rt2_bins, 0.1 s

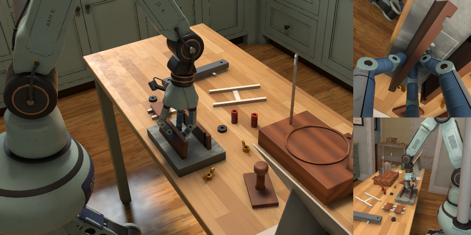R 297 28 66, -15 -10 -98, 92 36 -18, 5, tips 0 -19 145, 6 3 144, -5 4 143. Base. Camera 284 -915 779, 1 82 -57, 99 -7 -8

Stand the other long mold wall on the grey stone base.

0 126 127 127 131 121 127 241 128 128 128 128 128 128 128 128 128 128 128 128
